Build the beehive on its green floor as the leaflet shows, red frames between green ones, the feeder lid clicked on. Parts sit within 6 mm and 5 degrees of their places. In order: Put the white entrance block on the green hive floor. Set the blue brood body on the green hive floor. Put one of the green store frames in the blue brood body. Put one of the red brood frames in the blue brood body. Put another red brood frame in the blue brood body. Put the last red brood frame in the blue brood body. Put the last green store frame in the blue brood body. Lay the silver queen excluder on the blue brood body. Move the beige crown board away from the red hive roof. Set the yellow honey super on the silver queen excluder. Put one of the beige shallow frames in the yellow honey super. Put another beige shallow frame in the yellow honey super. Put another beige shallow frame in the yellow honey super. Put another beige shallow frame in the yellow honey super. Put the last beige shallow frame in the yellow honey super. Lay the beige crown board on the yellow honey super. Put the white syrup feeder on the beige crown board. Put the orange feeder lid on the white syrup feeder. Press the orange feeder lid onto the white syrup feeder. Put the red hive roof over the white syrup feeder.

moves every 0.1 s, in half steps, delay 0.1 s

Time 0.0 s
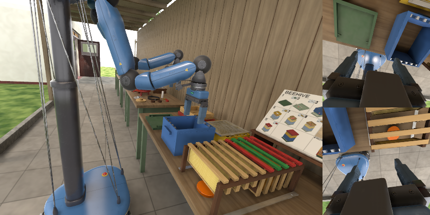C517 R540558406500600500541500409094e465523424 L527545527500600500541500409094e450507529

hold
L503508519501498496500
L509522548504496490500
L514538577506494485500
L519548598509492481500
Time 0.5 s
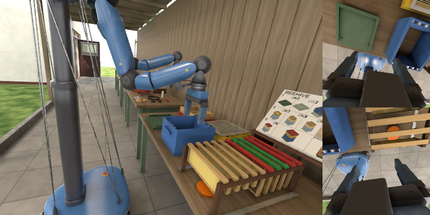C517 R540559406500600500541500409094e465523424 L529550537507600503543500410094e448509532

L519552608511492481500
L519552610511492480500
L521552611512490478500
L521552611514490478500
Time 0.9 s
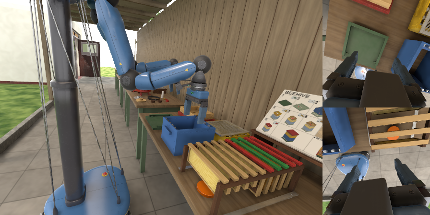C517 R540558407500600500541500409094e465523424 L534562561521597511549500413094e443512539

L519550610513492480500
L518550606511492480500
L518542592511492481500
L513534571510494487500
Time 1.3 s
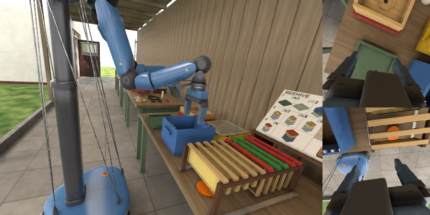C517 R540558406500600500541500409094e465523424 L538573584533592521555500416094e443511546

L507520544505496493500
L503506517503498496500
L502498502
hold
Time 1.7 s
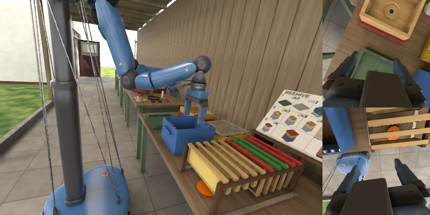C517 R540558406500600500541500409094e465523424 L539575590536590524556500417094e444510548

hold
R500494500 L500494500
R500484500e500486500 L500486500e498488500
R500480500e498478500 L500480500e500478500
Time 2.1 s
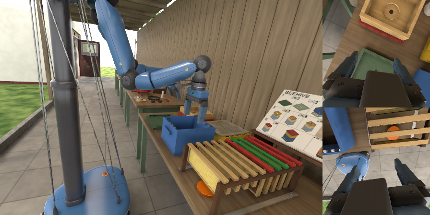C517 R540557406500600500541500409094e465522424 L539574589536590524556500417094e443509548

R498486500e498482500 L500484500e500482500
hold
hold
L500500500
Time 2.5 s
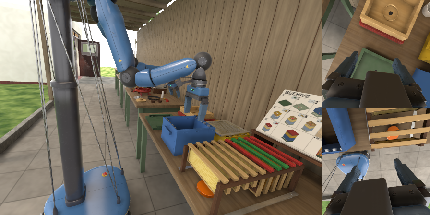C517 R539555406500600500541500409094e465520424 L539572589536590524556500417094e444507548

hold
hold
B501500499
B504499498
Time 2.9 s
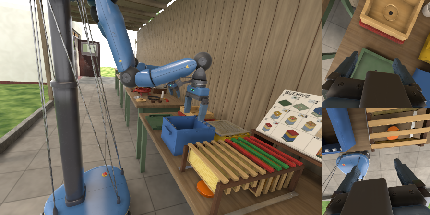C517 R540555406500600500541500409094e465520424 L539572589536590524556500417094e444507548

B508498495
B513497493
B517497490
B520496488
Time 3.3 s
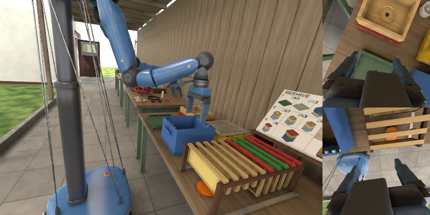C517 R542555405500600500539500408094e468520424 L545572588537590524555500416094e448507548

B523495486
L500500500 B527494485
B529494483
B530493482
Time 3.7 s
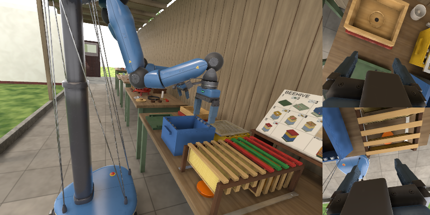C517 R551555400500600500534500406094e479520423 L563572582538590522550500414094e466507548

B531493481
B533493481
B534493480
B533493480
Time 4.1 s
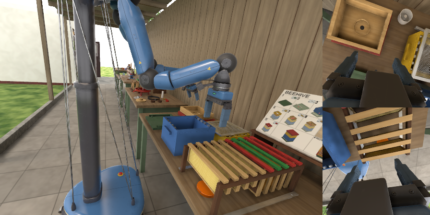C517 R562555393500600500529500404094e490520420 L585572575539590520545500411094e485507546

B532493481
B531493482
B530493482
B527494484
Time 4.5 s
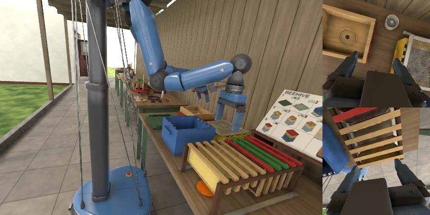C517 R571555387500600500523500403094e501520418 L605572567540590517540500408094e503507544

B524495486
B521496487
B518496489
B513497492
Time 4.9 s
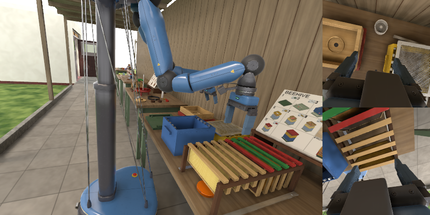C517 R577555382500600500519500402094e508520416 L618572560540590516536500407094e515507541

B509498495
B505499497
hold
hold
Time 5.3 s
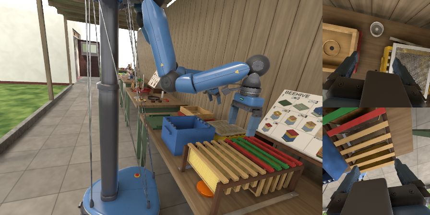C517 R579555380500600500518500402094e510520415 L621572558540590515535500406094e519507541

hold
hold
hold
hold
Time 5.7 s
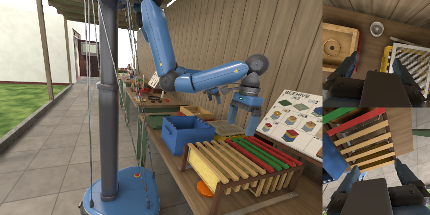C517 R578555380500600500518500402094e510520415 L621572558541590515535500406094e519507541

L474500526
L446498555500502502500
L422500575498502504500
L411496586498502504500
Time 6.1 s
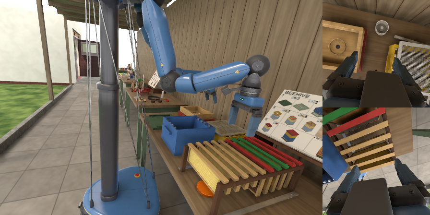C517 R579555380500600500518500402094e510520415 L611572568539591514534500406094e510513544

L403496588
L403496588498500504500
L405496586499498506500
L405494586498498506500
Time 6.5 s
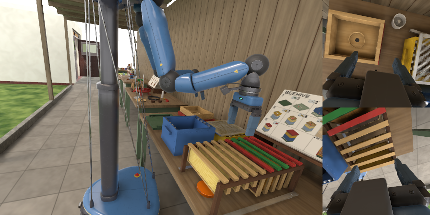C517 R578555380500600500518500402094e510520415 L592571586537592513534500406094e498518547

L401494584499498506500
L399492585499496506500
L400490582499496506500
L398488583499496506500
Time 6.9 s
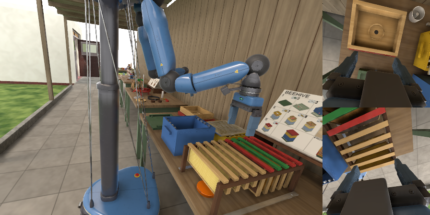C517 R579555380500600500518500402094e510520415 L568569607533594512536500407094e485522551

L398488583499496508500
L398488581499494508500
L398486579499494508500
L396484577499494508500
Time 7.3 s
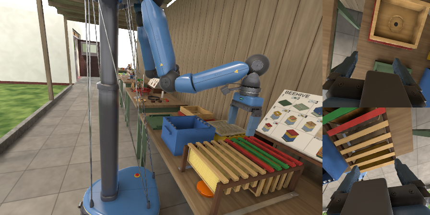C517 R579555380500600500518500402094e510520415 L545566624528595512539500408094e480522555

L394482579497492508500
L394482577497490508500
L394482575497490508500
L394480573497490508500
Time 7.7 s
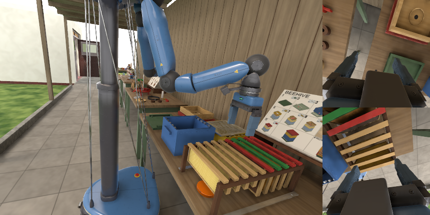C517 R579555380500600500518500402094e510520415 L524563639523597511544500410094e477521560

L394478573497490508500
L391476571497490510500
L389474569495490510500
L391474567495488508500
